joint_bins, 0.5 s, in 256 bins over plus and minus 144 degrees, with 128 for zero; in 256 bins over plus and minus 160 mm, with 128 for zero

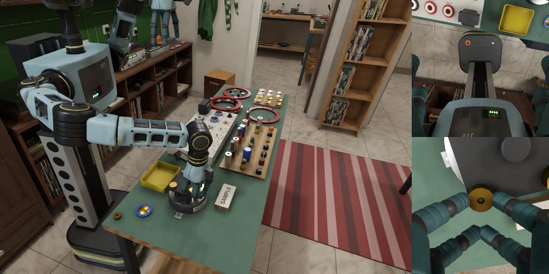R joints 96 38 -109 64 -79 79 139, 588 -288 103, 0 0 -100, 42 91 0, 18, tips 18 -16 130, 19 17 130, -19 5 127, -19 -6 127. L joints 154 -6 -128 47 -18 111 -46, 412 0 510, 0 0 -100, 0 -100 0, 112, tips 19 66 131, 19 -66 131, -19 -66 131, -19 66 131. Torso joints 674. Base. Camera 702 -811 680, -14 82 -56, 98 19 3

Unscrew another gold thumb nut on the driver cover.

128 128 129 131 127 128 75 10 128 116 132 128 147 137 128 139 134 128 117 134 128 128 128 128 128 128 128 255 128 128 128 128 128 128 128 128 128 128 128 128 128 128 128 128
